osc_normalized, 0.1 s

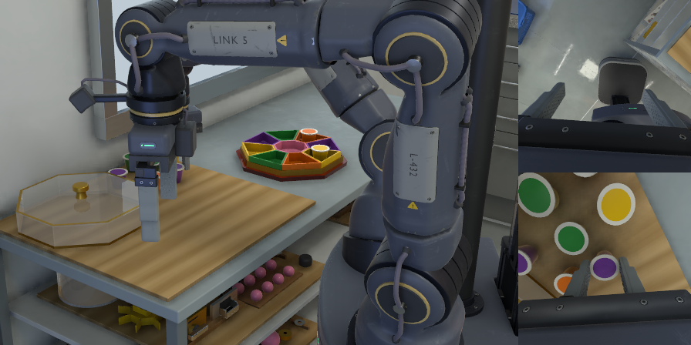R 487 -468 45, 0 0 -100, -87 -49 0, 40. L 386 199 265, 0 0 -100, 0 -100 0, 110. Base. Camera 202 1103 705, 6 -92 -39, -100 -7 2

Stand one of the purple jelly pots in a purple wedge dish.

[-0.018, -0.007, 0.043, 0.000, 0.000, 0.000, 0.33, 0.000, 0.000, 0.000, 0.000, 0.000, 0.000, -1.00, 0.000, 0.000, 0.000]
